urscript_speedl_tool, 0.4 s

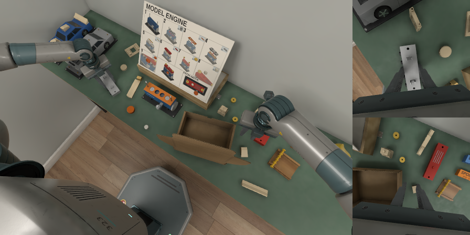R 245 746 195, 0 100 0, 92 0 -39, 34. L -427 840 523, 0 100 0, 80 0 60, 47. Base. Camera 1698, -6 94 35, 100 7 0

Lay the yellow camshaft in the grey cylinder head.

speedl(in_tool([-0.015, 0.266, 0.029, 0.01, 0.01, 0.63]), a=5) # right
rq_move(188) # right
speedl(in_tool([0.000, 0.000, 0.000, 0.00, 0.00, 0.00]), a=5) # left
rq_move(181) # left
set_base([0.000, 0.000, 0.000])
